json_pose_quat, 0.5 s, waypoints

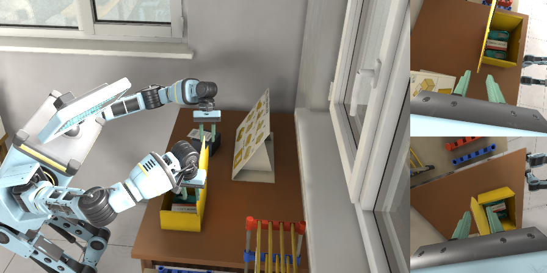R 634 -187 240, 5 19 -98, -100 9 -3, 36. L 650 190 229, 7 -49 -87, -100 -1 -7, 36. Base. Camera 816 -1330 1253, -10 83 -55, 99 11 -1
{"right": {"position": [0.634, -0.187, 0.240], "rotation": [0.083, -0.674, 0.732, 0.053], "gripper": 0.036}, "left": {"position": [0.650, 0.190, 0.229], "rotation": [0.152, 0.680, -0.688, 0.204], "gripper": 0.036}, "base": [0.000, 0.000, 0.000]}

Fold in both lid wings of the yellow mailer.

{"right": {"position": [0.651, -0.185, 0.241], "rotation": [0.089, -0.704, 0.704, 0.030]}, "left": {"rotation": [0.151, 0.681, -0.687, 0.204]}}
